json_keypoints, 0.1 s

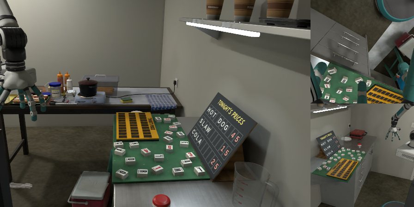R 419 -202 302, 0 0 -100, 0 100 0, 158, tips 0 -112 132, 100 -32 139, 44 61 151, -44 61 151, -71 -23 151. Base. Camera 1088 -935 653, -23 92 -32, 97 26 5
{"arm": {"points": [419.1, -202.2, 422.0, 418.8, -291.3, 302.1, 418.8, -113.2, 301.9], "thumb": [0.0, -112.5, 132.3], "index": [99.7, -32.4, 138.7], "middle": [44.2, 60.6, 150.6], "ring": [-44.2, 60.6, 150.6], "little": [-70.7, -23.1, 150.6]}, "base": [0.0, 0.0, 0.000]}

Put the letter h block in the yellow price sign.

{"arm": {"points": [419.0, -202.2, 422.0, 418.9, -282.4, 302.1, 418.9, -122.1, 302.0], "thumb": [0.0, -118.1, 127.3], "index": [111.7, -36.4, 129.7], "middle": [32.2, 44.6, 152.5], "ring": [-32.2, 44.6, 152.5], "little": [-51.7, -17.0, 152.6]}}
